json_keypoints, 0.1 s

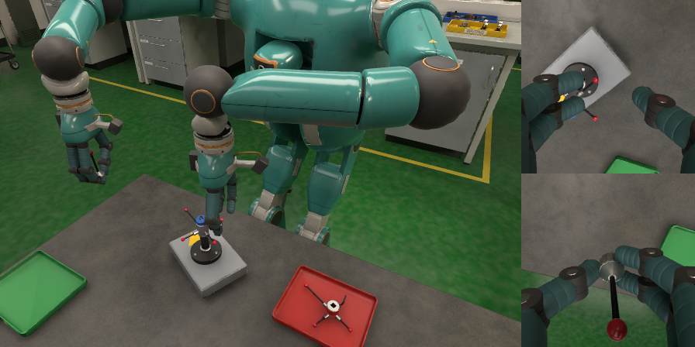R 579 -150 204, 0 0 -100, 89 45 0, 10, tips 0 -14 145, 12 13 146, -12 13 146. L 517 129 193, 1 0 -100, 87 49 1, 39, tips 0 29 146, 12 -28 147, -12 -27 146. Base. Camera 831 455 613, -64 -49 -59, -60 80 -1
{"right": {"points": [578.6, -151.0, 324.3, 565.4, -157.2, 204.3, 592.1, -143.8, 204.4], "thumb": [0.0, -13.7, 144.9], "index": [11.5, 13.4, 146.1], "middle": [-11.5, 13.1, 145.8]}, "left": {"points": [516.0, 129.0, 313.1, 542.7, 143.5, 193.3, 491.4, 114.5, 192.9], "thumb": [0.0, 28.5, 145.5], "index": [11.5, -27.7, 146.7], "middle": [-11.5, -27.2, 146.5]}, "base": [0.0, 0.0, 0.000]}

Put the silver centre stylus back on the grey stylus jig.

{"right": {"points": [564.5, -115.4, 318.3, 556.0, -120.1, 198.3, 573.0, -109.6, 198.3], "thumb": [0.0, -3.6, 140.8], "index": [11.5, 6.0, 143.5], "middle": [-11.5, 4.5, 142.2]}, "left": {"points": [525.0, 180.4, 316.1, 551.8, 195.2, 196.3, 500.0, 166.0, 195.9], "index": [11.5, -27.9, 146.6], "middle": [-11.5, -27.3, 146.4]}, "base": [0.0, -0.1, 0.000]}
